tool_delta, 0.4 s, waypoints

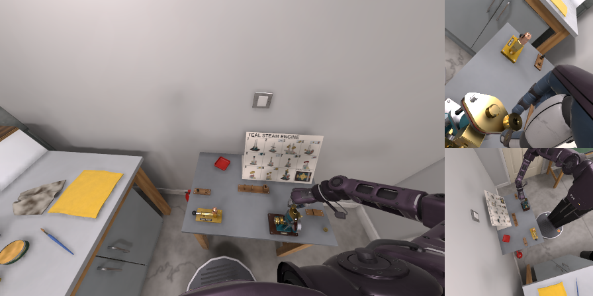R 302 635 232, 0 100 1, -99 0 14, 10, tips 12 23 104, 13 54 105, 5 36 54, -8 33 49, -18 34 44. Base. Camera 827, 0 75 66, 100 0 0

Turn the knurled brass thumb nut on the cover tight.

R500500500500500393494t501503500i501497500m500500508r499500507l500499506 B500500500
